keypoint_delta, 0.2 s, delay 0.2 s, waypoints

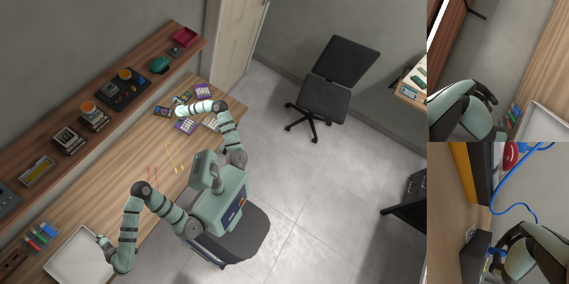R -55 1491 1095, 39 58 72, -82 -13 55, 0, tips 12 32 89, 16 46 93, 5 38 53. L -348 1291 126, -45 89 2, 62 33 -71, 14, tips 14 -21 90, 14 -58 91, 5 -36 62. Base. Camera 1533, 10 88 46, 99 -12 0

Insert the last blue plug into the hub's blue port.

R502502502504502497496501502t506518489i505479483m500500501 L500500500497499503502502497t500500500i500500500m500500500 B500501500
